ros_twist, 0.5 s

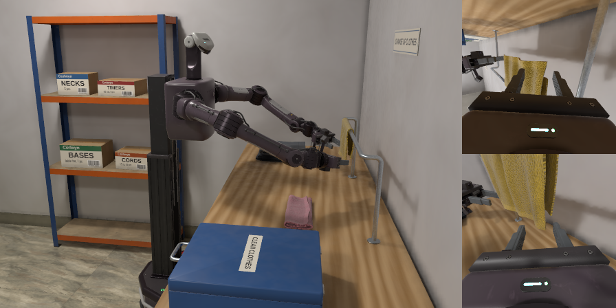R 731 -142 173, 63 75 -21, 77 -64 -1, 55. L 728 136 173, 63 -75 -21, 77 64 1, 56. Base. Camera 596 -1942 674, -18 95 -26, 98 18 0

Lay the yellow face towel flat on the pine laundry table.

right_twist: {linear: {x: 0.041, y: 0.051, z: -0.014}, angular: {x: 0.00, y: 0.00, z: 0.00}}
right_gripper: {position: 0.055}
left_twist: {linear: {x: 0.042, y: -0.048, z: -0.015}, angular: {x: 0.00, y: 0.00, z: 0.00}}
left_gripper: {position: 0.056}
cmd_vel: {linear: {x: 0.000, y: 0.000}, angular: {z: 0.000}}
